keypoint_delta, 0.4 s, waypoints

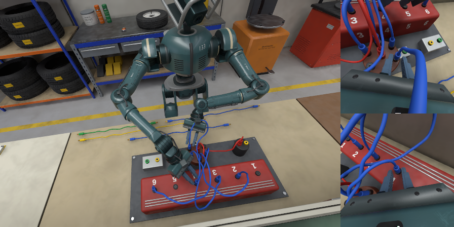R 49 697 211, 56 70 -44, -61 -1 -79, 23. L 52 716 397, -28 70 -66, -92 0 39, 23. Base. Camera 832, -6 76 64, 100 8 0

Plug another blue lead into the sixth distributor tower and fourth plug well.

R452458546 L513469555501500500501500500
